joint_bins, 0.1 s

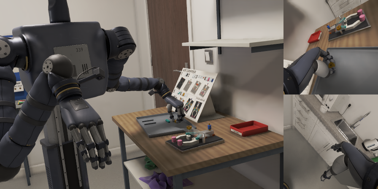R joints 27 13 -25 130 8 -115 30, 469 -133 262, 0 0 -100, 100 0 0, 96, tips 15 -12 123, 21 106 124, 4 106 125, -13 107 122, -28 104 102. L joints -54 11 80 78 93 -70 -80, -71 625 47, 1 0 -100, -96 -27 -1, 16, tips 15 -32 124, 24 -60 125, 6 -64 126, -10 -43 56, -22 -42 51. Torso joints 795. Base. Camera 1059 -404 524, -79 57 -20, 60 80 -9

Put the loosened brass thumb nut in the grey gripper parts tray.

128 128 128 128 128 128 128 255 128 128 128 128 128 128 128 128 128 128 128 128 128 128 128 130 129 127 124 127 129 125 2 128 128 128 128 128 128 128 128 128 128 128 128 128 128 128 128 128 128 128
